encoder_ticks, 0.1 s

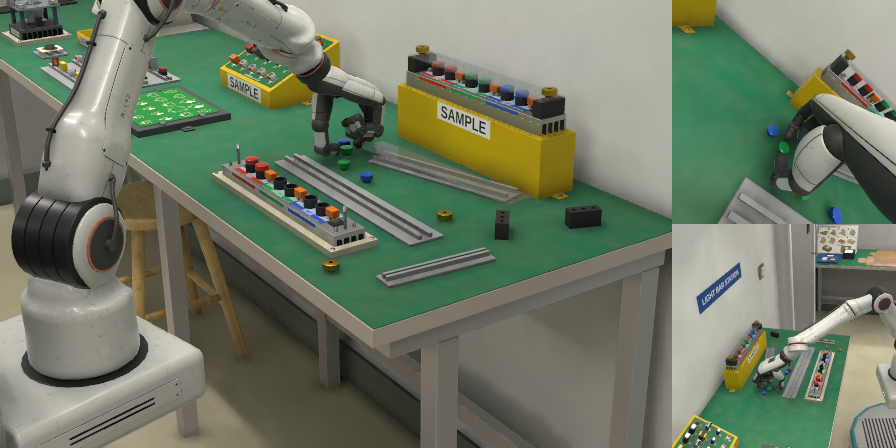R joints -18 29 88 -42 35 41, 766 182 5, 4 0 -100, 99 -15 4, 17, tips 24 39 154, 24 94 157, 9 61 105, -14 57 94, -31 55 84. Torso joints 334. Base. Camera -604 -1176 688, 64 66 -39, 71 -71 -3
1846,2377,3054,1571,2451,2517,17,24,39,154,24,94,157,9,61,105,-14,57,94,-31,55,84,334,0,0,2048

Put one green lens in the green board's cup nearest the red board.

1845,2378,3058,1566,2446,2525,11,24,44,154,24,89,157,9,61,105,-14,57,94,-30,55,84,334,0,0,2048
